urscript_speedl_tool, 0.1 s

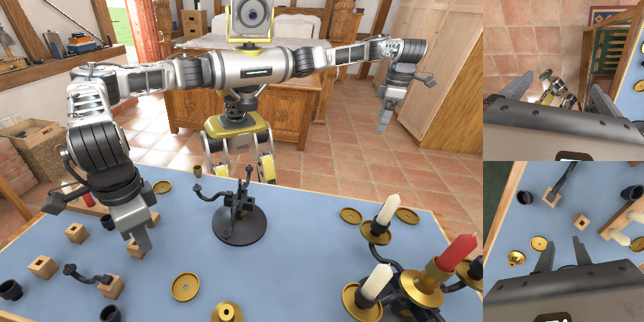R -187 373 263, 2 100 2, -61 0 79, 35. L 466 322 680, 0 100 0, -45 0 -89, 110. Base. Camera 488, 1 59 81, 100 -1 0

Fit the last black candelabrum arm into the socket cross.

speedl(in_tool([0.138, -0.032, 0.019, 0.13, 0.04, 1.63]), a=5) # right
rq_move(173) # right
speedl(in_tool([0.000, 0.000, 0.000, 0.00, 0.00, 0.00]), a=5) # left
rq_move(0) # left
set_base([0.000, 0.000, 0.00])
